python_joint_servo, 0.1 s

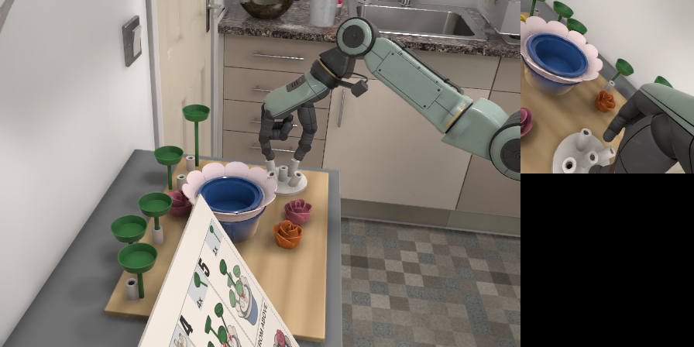R joints 17 11 103 23 -84 -37, 607 -60 82, 0 0 -100, 91 40 0, 22, tips 20 27 149, 20 84 150, 8 52 89, -14 48 80. Torso joints 788. Camera 359 838 603, 27 -81 -52, -94 -34 5
arm.servo_j([0.292, 0.190, 1.795, 0.401, -1.474, -0.642])
arm.gripper.move(0.022)
arm.move_thumb(0.020, 0.027, 0.149)
arm.move_index(0.020, 0.084, 0.150)
arm.move_middle(0.008, 0.052, 0.089)
arm.move_ring(-0.014, 0.048, 0.080)
torso.move(0.788)

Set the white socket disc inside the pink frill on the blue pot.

arm.servo_j([0.291, 0.184, 1.783, 0.401, -1.458, -0.648])
arm.gripper.move(0.016)
arm.move_thumb(0.020, 0.029, 0.148)
arm.move_index(0.020, 0.078, 0.150)
arm.move_ring(-0.014, 0.048, 0.079)
